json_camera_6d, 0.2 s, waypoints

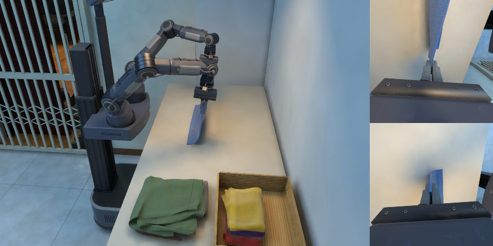R 90 -61 1572, -12 89 44, -99 -15 3, 3. L 133 -299 1916, -11 84 53, -99 -15 3, 3. Base. Camera 973, -1 -85 -52
{"right": {"position": [0.090, -0.061, 1.572], "rotation": [-0.094, 0.427, -0.899, -0.989, -0.145, 0.034], "gripper": 0.003}, "left": {"position": [0.133, -0.299, 1.916], "rotation": [-0.105, 0.517, -0.849, -0.989, -0.145, 0.034], "gripper": 0.003}, "base": [0.000, 0.000, 0.000]}

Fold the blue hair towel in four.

{"right": {"position": [0.110, -0.037, 1.584], "rotation": [-0.097, 0.426, -0.899, -0.991, -0.120, 0.050], "gripper": 0.000}, "left": {"position": [0.153, -0.276, 1.928], "rotation": [-0.105, 0.517, -0.850, -0.992, -0.120, 0.050], "gripper": 0.000}, "base": [0.000, 0.000, 0.000]}
